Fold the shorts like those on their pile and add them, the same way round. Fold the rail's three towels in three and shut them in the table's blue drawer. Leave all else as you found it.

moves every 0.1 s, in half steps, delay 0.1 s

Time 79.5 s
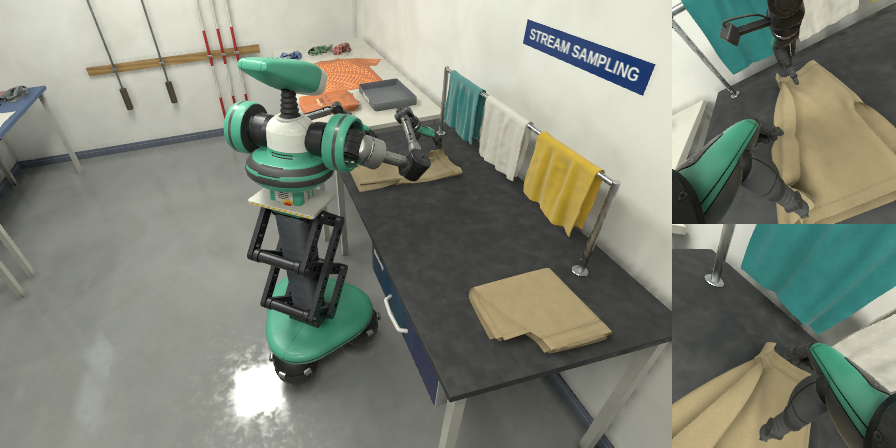C538 R587732677506600500597494525096t515488623i521606624m504606625r487607622l472604602e560697586 L520730682506597477403499475096t515512623i521395624m504394626r487393622l472397603e409694679

R486544480499500508500 L530548449523502507500
R486544482499500508500 L528548455519500506500
R488544486499500506500 L525548461515500506500
R491538489498500504500 L520544468514500504500
R493532491498500504500 L515536476512500503500
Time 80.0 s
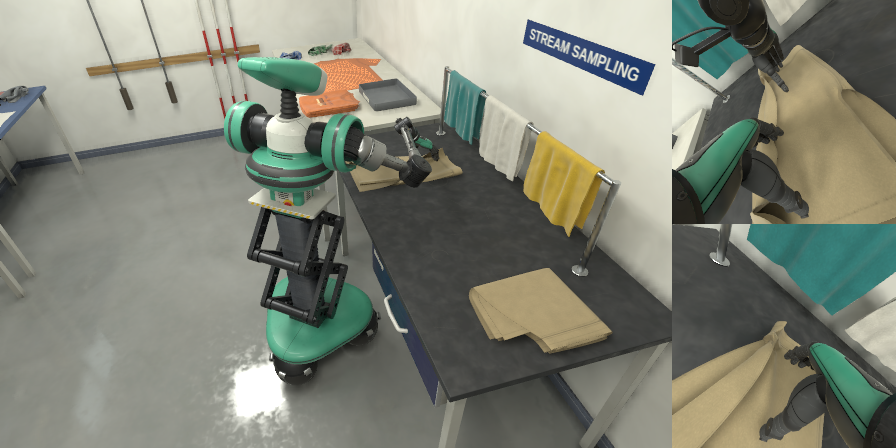C538 R583744673500600500597500525096t515488623i521606624m504606625r487607622l472604602e560701580 L527742671499600495403498475096t515512623i521395624m504394626r487393622l472397603e418697675

R495518495 L510520487
hold
hold
hold
R500500500
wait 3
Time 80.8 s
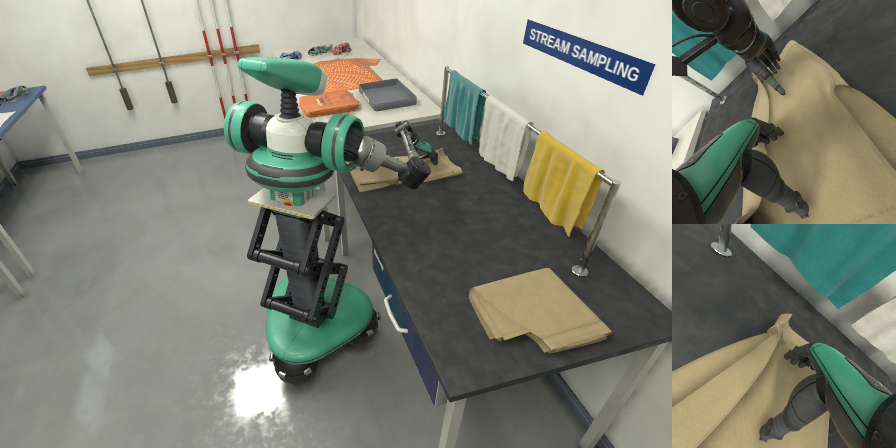C538 R583747672499600499597502525096t515488623i521606624m504606625r487607622l472604602e559702580 L528746669498600499403498475096t515512623i521395624m504394626r487393622l472397603e421699673

hold
L498500500
R500500500 L498502500
R500502500
L500502500
L500502500
R500502500 L500502498
L500502498
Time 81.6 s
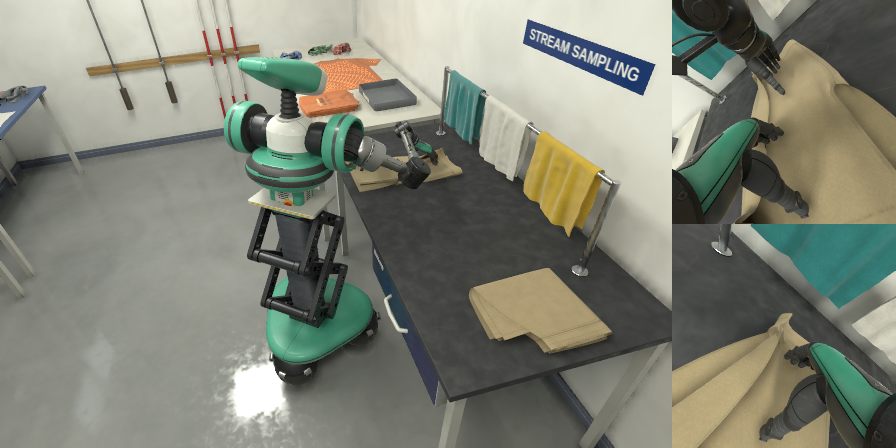C538 R583747672499600499597502525096t515488623i521606624m504606625r487607622l472604602e559702580 L528746669498600499403498475096t515512623i521395624m504394626r487393622l472397603e420699673

R498502498
R498502498 L500502500
R500502500
hold
hold
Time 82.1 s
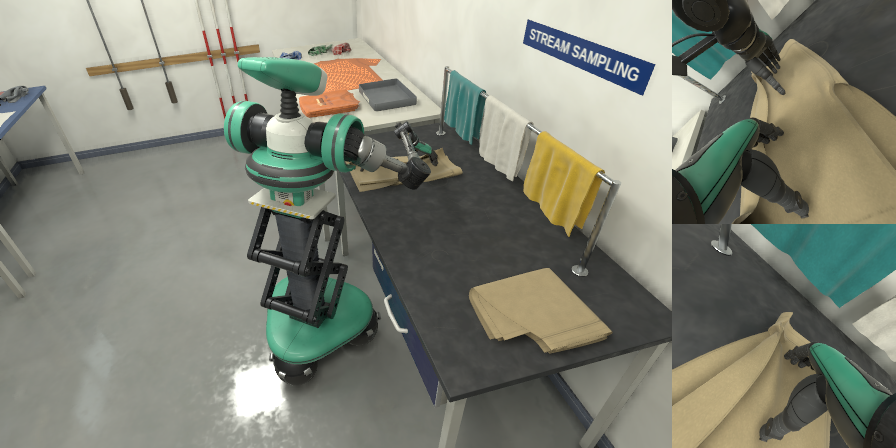C538 R583748672499600499597502525096t515488623i521606624m504606625r487607622l472604602e559702580 L528747669498600499403498475096t515512623i521395624m504394626r487393622l472397603e420700673

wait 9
R500500502 L498500504502500500500
R497500506500500498500 L497502506502500498500
R497500510 L497502510
R497502512502500498500 L497502510500500498500
R496502514502500498500 L495500511500500496500
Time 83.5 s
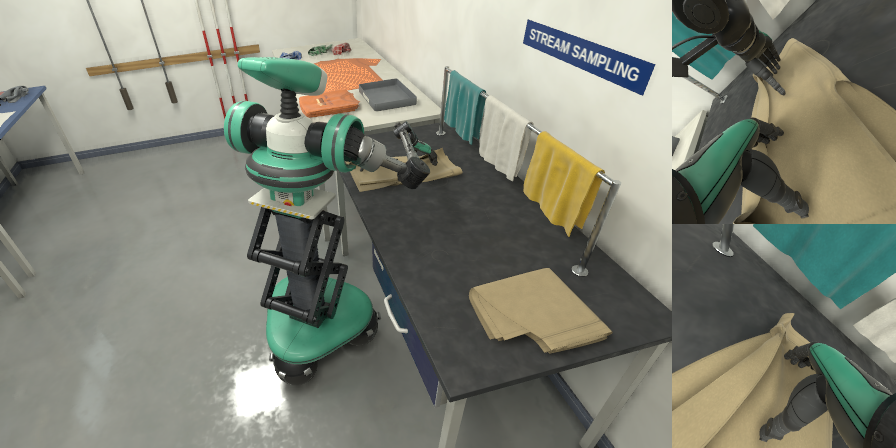C538 R582748673499600500597501525096t515488623i521606624m504606625r487607622l472604602e559702581 L528747670499600500403499475096t515512623i521395624m504394626r487393622l472397603e420700673

R494502513500500496500 L494500513
R494500515 L494500517502502498500
R496500516500500498500 L494500519
R496500520 L493500521500500498500
R495498522 L493500525
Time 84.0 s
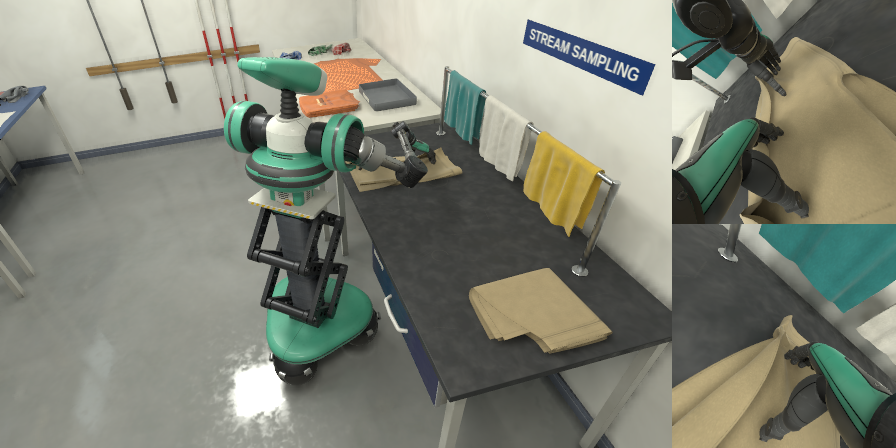C538 R581749677502600500597498525096t515488623i521606624m504606625r487607622l472604602e557703584 L527748674501600501403501476096t515512623i521395624m504394626r487393622l472397603e417700674

R493498523 L490500529
R493500523 L490498531
R493500525 L488498533
R493498527 L488500535
R492500529 L488500535
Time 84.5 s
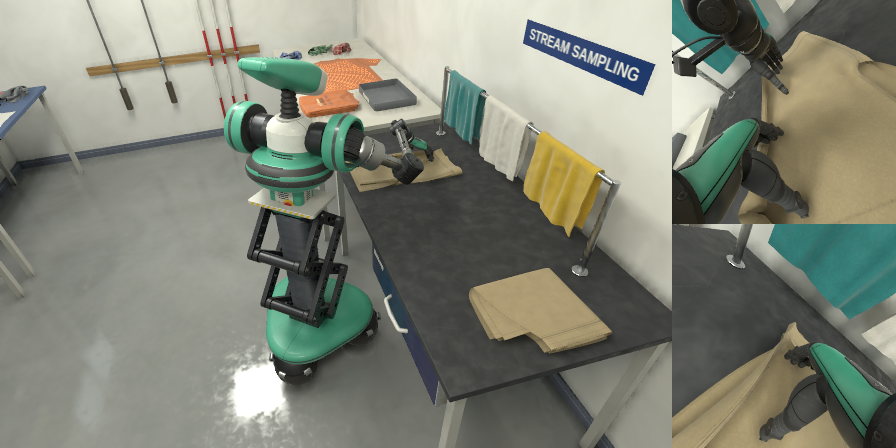C538 R580749684502600500597498525096t515488623i521606624m504606625r487607622l472604602e555703590 L524748682502600501403502475096t515512623i521395624m504394626r487393621l472397603e415699675

R494500530 L487498537
R492500529m500501500 L485498539
R492498531 L485500539
R492500531 L488500535
R492500531 L488500535
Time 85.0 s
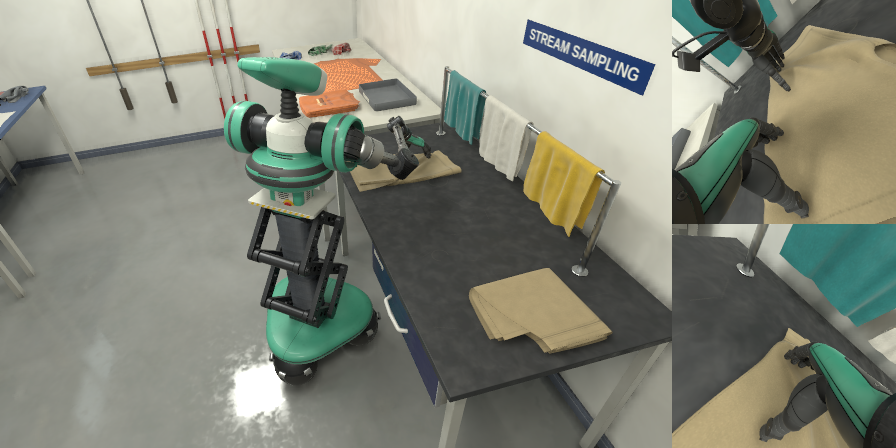C538 R578749692502600500597498525096t515488623i521606624m504607625r487607622l472604602e551703598 L521748692502600501403502475096t515512623i521395624m504394626r487393622l472397603e412697676

R494500532 L488498535
R494498532 L486498535
R494498534 L486498533
R494498534 L484500532
R494500534 L484500532
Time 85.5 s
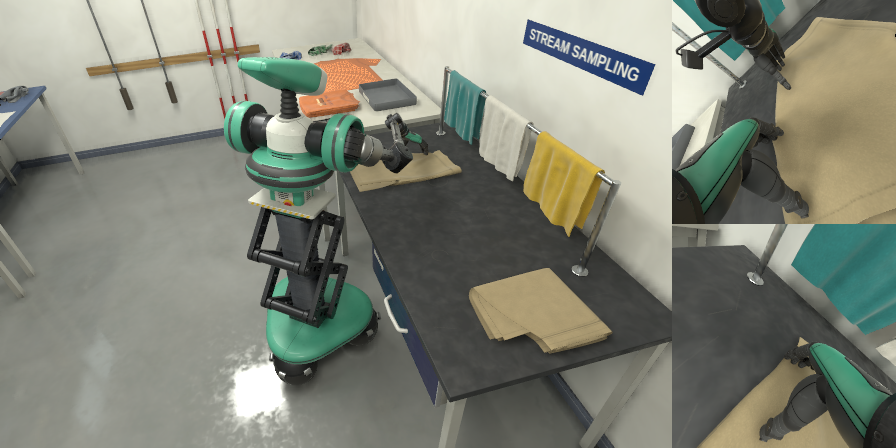C538 R576748700502600500597498525096t515488623i521606624m504607625r487607622l472604602e547700607 L518748701502600501403502476096t515512623i521395624m504394625r487393622l472397603e410696678

R494500532 L486500533
R492500529 L488500529
R495498526502500500500 L489498527
R495498522 L489498523
R496498518 L489498521e499488506
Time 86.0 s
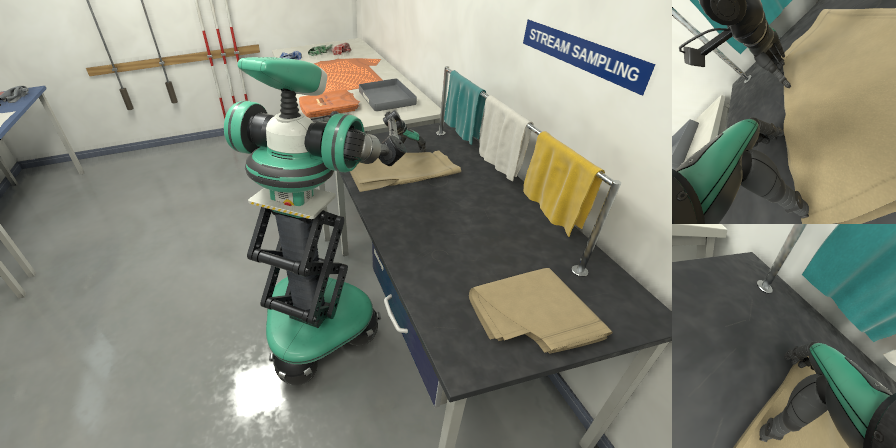C538 R575749708501600500597499525096t515488623i521606624m504607625r487607622l472604602e541697615 L514748709502600501403502475096t515512623i521395624m504394625r487393622l472397603e409695678

R494494515500500498500 L492494519
R496486514500500496500 L492488517
R497480512500500496500 L494482513
R497474508 L494476515
R497468508502500496500 L494470513
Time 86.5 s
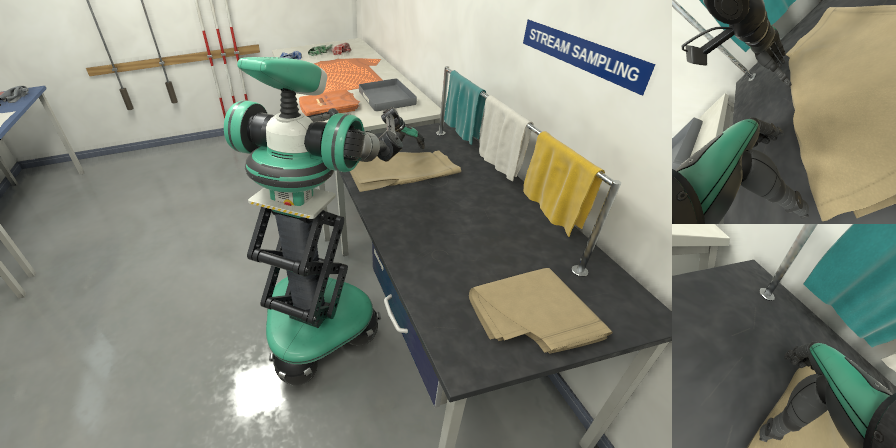C538 R574746712503600501597496525096t515488623i521606624m504607625r487607622l472604602e538694619 L512745713502600501403502475096t515512623i521395624m504394625r487393622l472397603e408693679

R497466506 L495468511
R498468504500500496500 L497468508
R500468504 L497470508
R498472504500500498500 L497474506
R498474502 L497476506
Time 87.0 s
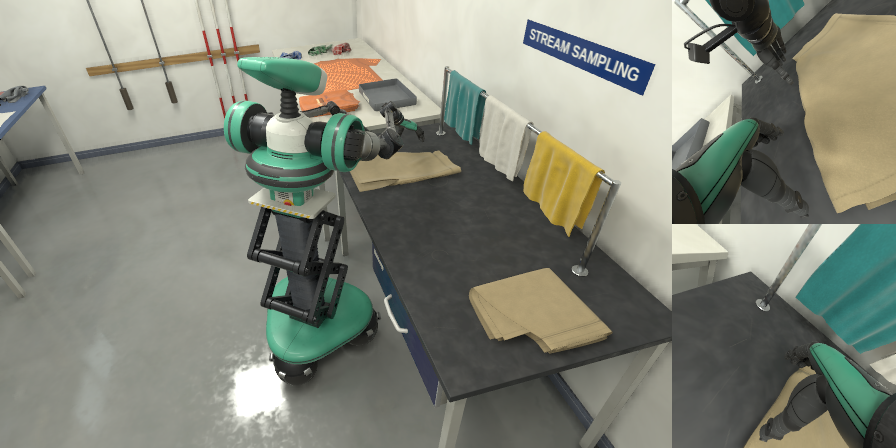C538 R574737713506600502597494525096t515488623i521606624m504607625r487607622l472604602e539692620 L511737716502600501403502475096t515512623i521395624m504394625r487393622l472397603e408690681

R500484500 L500486502
L500494500
hold
hold
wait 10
R506498481e521508480 L507500477
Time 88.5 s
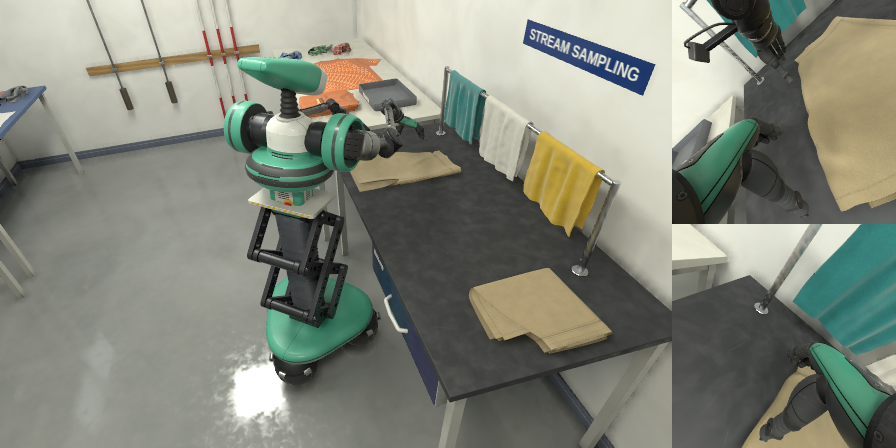C538 R573735713506600502597493525096t515488623i521606624m504607625r487607622l472604602e539691620 L511735717502600501403502475096t515512623i521395624m504394625r487393622l472397603e408689681

R511500461e537518462 L514500451
R517502446 L518500432
R520502438500500502500 L522500422
R522502432500500504500 L524502416
R523504430498500504500 L527502413500500502500
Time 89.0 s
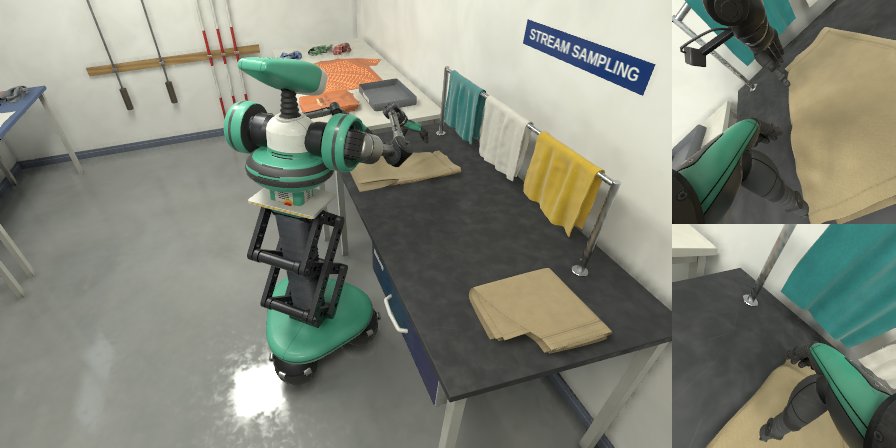C538 R577735702506600502597494525096t515488623i521606624m504607625r487607622l472604602e547695610 L515735702502600501403502475096t515512623i521395624m504394625r487393622l472397603e407690681

R523506428498500504500 L527504409
R523506428 L527504409e521508492
R523508430498500504500 L525506412
R520510434 L524506416
R519512440 L522510422498500500500
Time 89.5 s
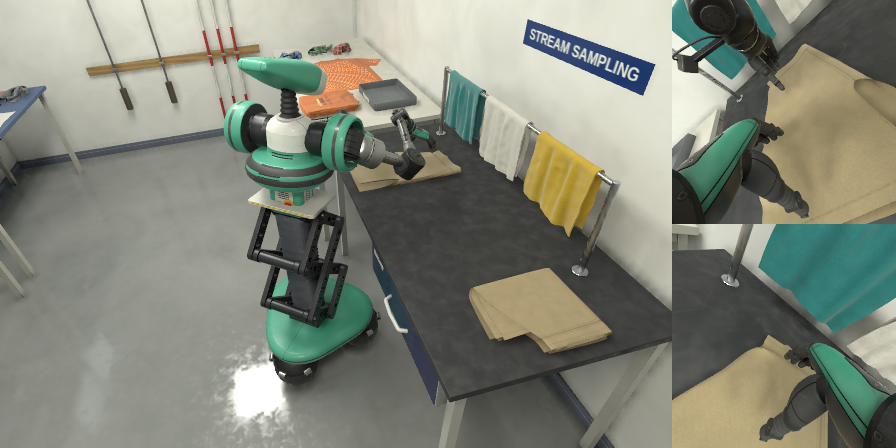C538 R583737683503600501597497525096t515488623i521606624m504607625r487607622l472604602e556700592 L522736679501600501403501475096t515512623i521395624m504394625r487393622l472397603e412693679

R519514446500500502500 L521512430
R516520452 L518518436
R513526457 L517526444
R511530463e511496463 L514532451
R510530469 L511532459
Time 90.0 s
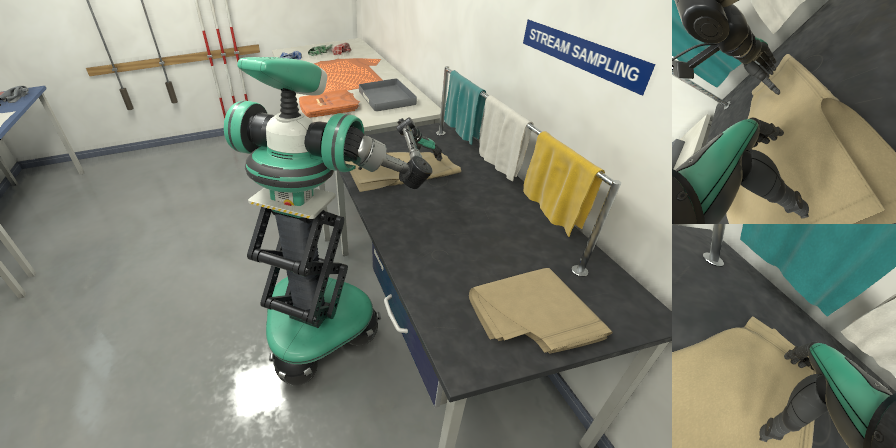C538 R587743670502600501597498525096t515488623i521606624m504607625r487607622l472604602e560701578 L527741662501600500403501475096t515512623i521395624m504394625r487393622l472397603e418698674

R509528475 L508530469
R506524481 L507526477
R503514490 L504514486
hold
hold
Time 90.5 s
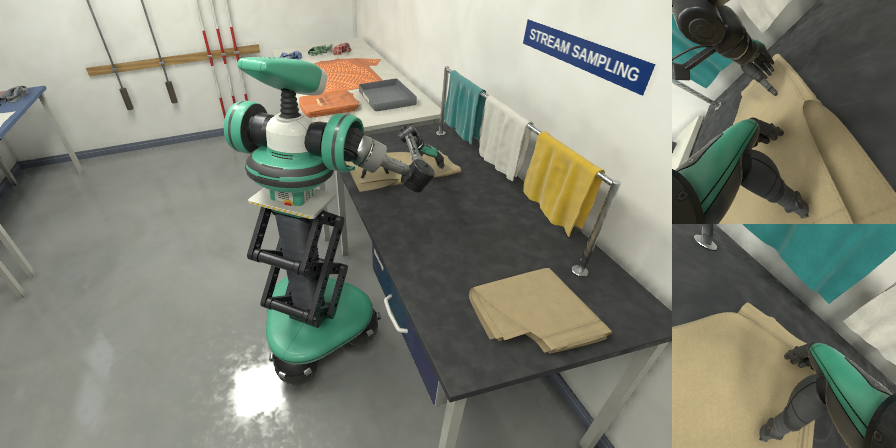C538 R589748665502600501597498525096t515488623i521606624m504607625r487607622l472604602e561700572 L529747655501600500403501475096t515512623i521395624m504394625r487393622l472397603e421702671

L500500500
hold
L500500500
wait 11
R500502498 L500500500
L500502500
R500502500
L500502500
R500502500 L500502500
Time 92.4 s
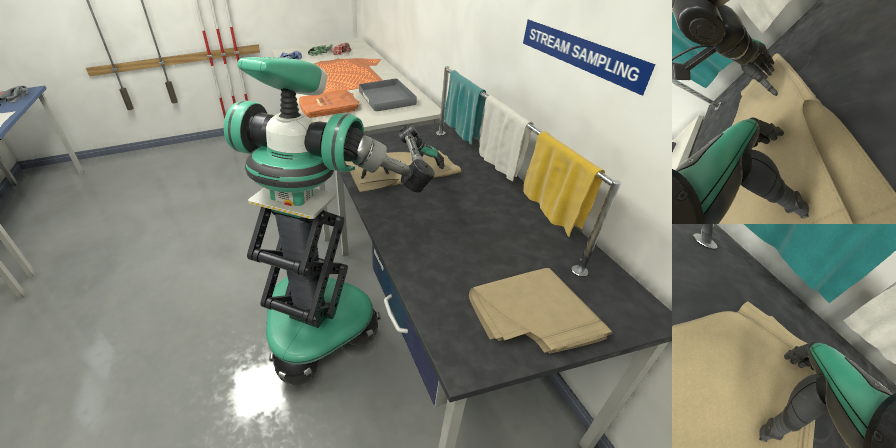C538 R589749665502600501597498525096t515488623i521606624m504607625r487607622l472604602e561701572 L529748655501600500403501475096t515512623i521395624m504394625r487393622l472397603e421702671

R500502500
L500502500
R500502500
Rm500499500 L500502500
R500504500 L498502500
Rt501500500
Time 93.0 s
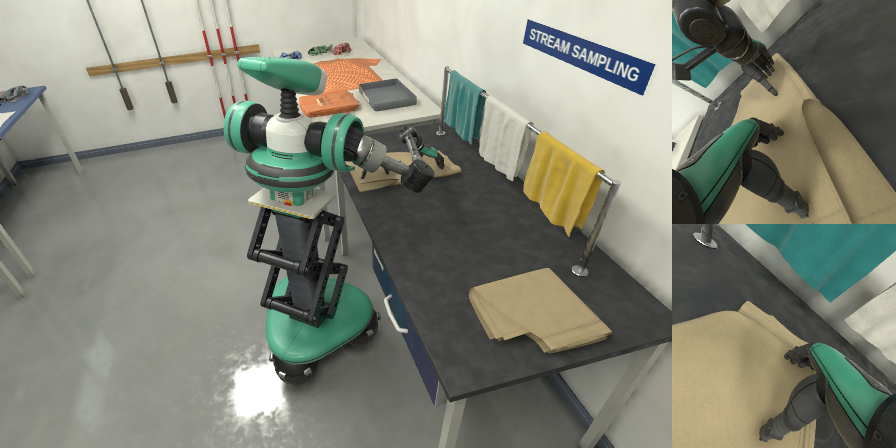C538 R589749665502600501597498525096t515488623i521606624m504607625r487607622l472604602e561701572 L529748655501600500403501475096t515512623i521395624m504394625r487393622l472397603e421702671

L500502500m501500500
hold
hold
Rt501501500
Rt501502500m501500500
hold
Rt501504501
hold
Lt501500500
Rm500499500
hold
Lm500501500
hold
Lt500499500
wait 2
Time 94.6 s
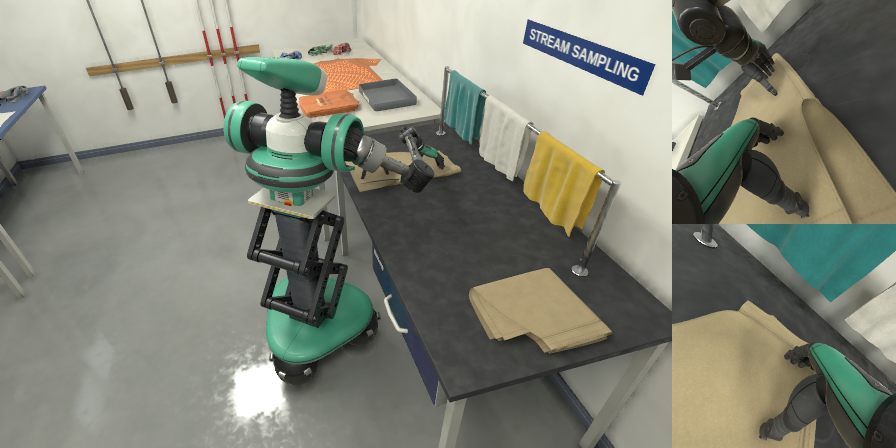C538 R589749665502600501597498525096t516489623i521606624m504607625r487607622l472604602e561701572 L528748655501600500403502475096t515512623i521395624m504393625r487393622l472397603e421702671

hold
R500502500
R500502498t500503500 L500502498
R501502494 L501500494
R503500490 L501500490
R504500486t500502501m499499501 L503502488t501499500
R504502486t499502501 L503502488t501498500
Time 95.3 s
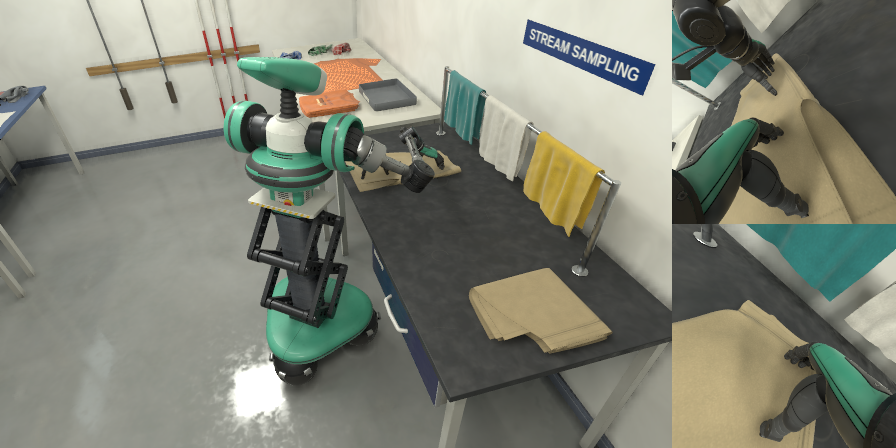C538 R589749664502600501597498525096t516491623i521606624m505606625r487607622l472604602e561701571 L528748654501600500403501475096t515512623i521395624m504393625r487393622l472397603e421703670

R503502488 L501500488
R503502488t499501500 L501500488t501498501
R504502486 L501502488t501497501
R504502486t498500500 L501502488
R504502486m499499500 L501500488
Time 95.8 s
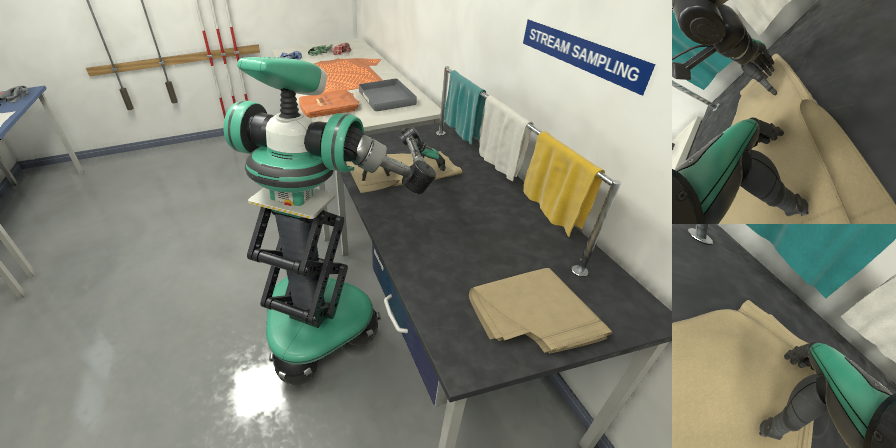C538 R590749661502600501597498525096t516492623i521606624m504606626r487607622l472604602e562700568 L529748652502600500403502475096t515510623i521395624m504393625r487393622l472397603e422703669

R504500486 L501502488
R504502486 L503502488
R503502488 L503500488m501502501
R503500488m500500499 L501500488
R504502486 L501502490
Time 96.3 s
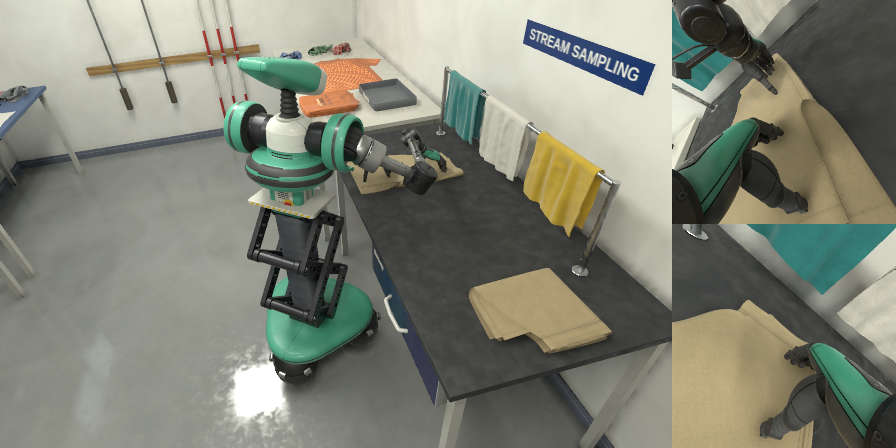C538 R590749658502600501597498525096t516491623i521606624m503606626r487607622l472604602e563698565 L530748649501600500403501475096t515508623i521395624m504393625r487393622l472397603e423704669

R504502486 L501502490
R503500488 L501502488
R503500488 L501500488
R503502488 L501500488
R503502488m500500501 L501502488
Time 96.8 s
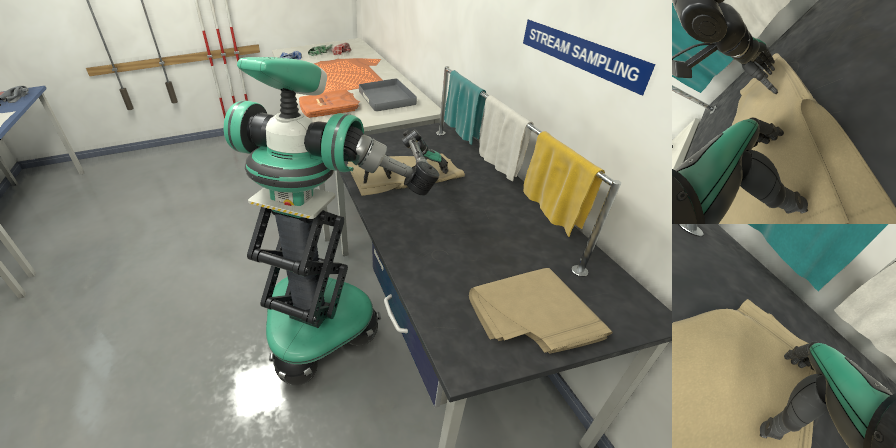C538 R591749655502600501597498525096t516491623i521606624m504606625r487607622l472604602e564697562 L530748646502600500403502475096t515508623i521395624m504394626r487393622l472397603e424704668

R503500490 L503502490
Lm500502500
Rm500501500 Lt501500500
hold
Lm500501500
hold
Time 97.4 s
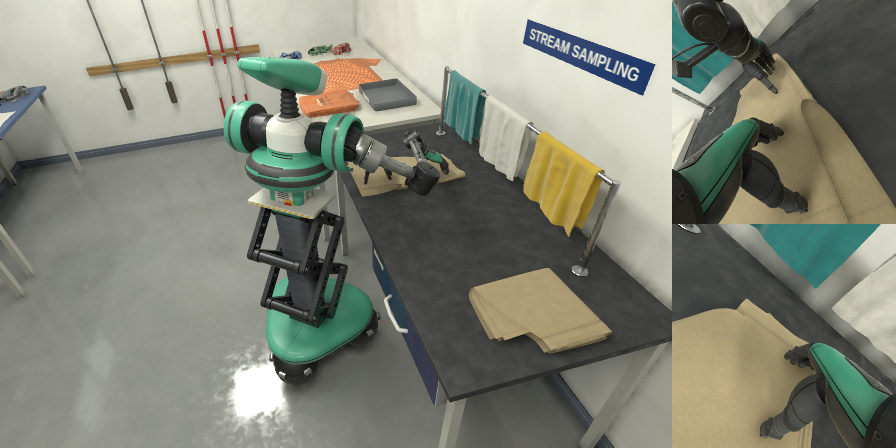C538 R592749653502600501597498525096t516491623i521606624m504606625r487607622l472604602e564696560 L530748644501600500403501475096t516508623i521395624m504394625r487393622l472397603e425705667

L500500500
hold
Rm501500500
hold
hold
Rm500501500
hold
hold
Lm500501501
Rm499500499
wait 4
Rm500500501
Lm500501500
hold
hold
Lm500501500
R500500500t499510503i500493501m500498500r500497500l500498501 L500500500t500491503i500503501m500503500r500503500l500503502
R500490502t499514502i500487501m500492500r500491500l500494503 L498490502t499487502i500508501m500509500r500509500l500507504
R499480506500500502500t500515501i500485501m500488500r500488500l500492504 L497480506t499486501i500512501m500512500r500512500l500510505
R501470512i500487500m500488500r500488500 L497470510500500502500t500492499m500512500r500512500l500510504
R500466516t500507499i500488500m500488500r500488500l500495502 L496466514t500495499i500505498m500512500r500512500l500510503
